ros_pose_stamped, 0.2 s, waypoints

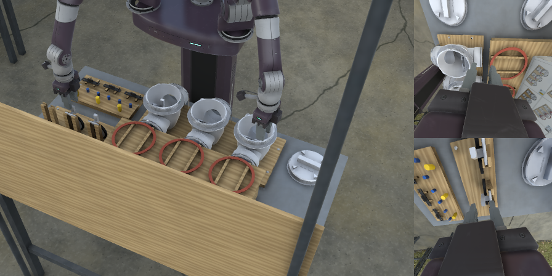R 469 -281 166, -1 0 -100, 100 1 -1, 30. L 408 433 283, 0 0 -100, 99 -17 0, 30. Base. Camera 1531 697 1559, -61 -25 -76, -41 91 3
right_pose: {position: {x: 0.4690, y: -0.2812, z: 0.1660}, orientation: {x: -0.703, y: -0.711, z: 0.002, w: 0.005}}
right_gripper: {position: 0.0295}
left_pose: {position: {x: 0.4082, y: 0.4325, z: 0.2825}, orientation: {x: -0.763, y: -0.646, z: -0.002, w: 0.000}}
left_gripper: {position: 0.0298}
base: {forward: 0.0000, left: 0.0000, turn_left: 0.000}

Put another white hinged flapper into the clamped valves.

right_pose: {position: {x: 0.4692, y: -0.2807, z: 0.1502}, orientation: {x: -0.703, y: -0.711, z: 0.002, w: 0.004}}
left_pose: {position: {x: 0.4082, y: 0.4327, z: 0.2824}, orientation: {x: -0.763, y: -0.646, z: -0.002, w: 0.000}}
base: {forward: 0.0000, left: 0.0001, turn_left: 0.000}
